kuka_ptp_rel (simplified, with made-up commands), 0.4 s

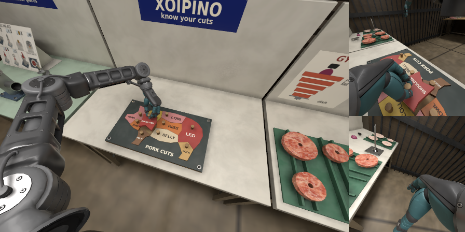R joints 14 125 -6 143 88 -80 131, 360 -389 247, 15 12 -98, 21 -97 -9, 96, tips 15 -12 123, 21 106 124, 4 106 125, -13 107 122. L joints 77 74 -91 81 132 -89 -68, 417 421 83, -46 -9 -89, -21 98 1, 9, tips 15 -34 124, 24 -56 125, 6 -58 125, -10 -43 56. Torso joints 292. Base. Head 43 55. Camera 213 50 646, 42 40 -82, 69 -73 0

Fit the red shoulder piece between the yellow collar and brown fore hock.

L: PTP_REL {A1 -1.65, A2 -0.89, A3 -0.41, A4 -0.92, A5 -0.96, A6 -0.04, A7 -2.61}
L: GRIP(0.0)
